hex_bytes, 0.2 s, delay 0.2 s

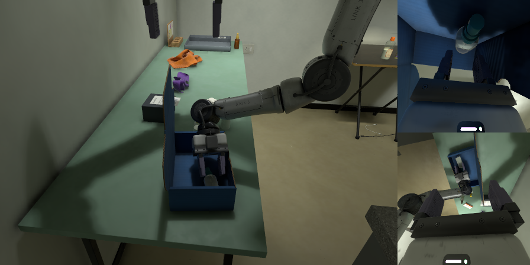R -22 94 458, 4 100 -4, -100 4 5, 94. L 43 490 535, 10 67 -74, 99 2 15, 44. Base. Camera 1355, 1 56 83, 100 -1 0

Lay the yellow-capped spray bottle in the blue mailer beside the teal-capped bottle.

8008008008008008000008538106AE86590D686876800800800
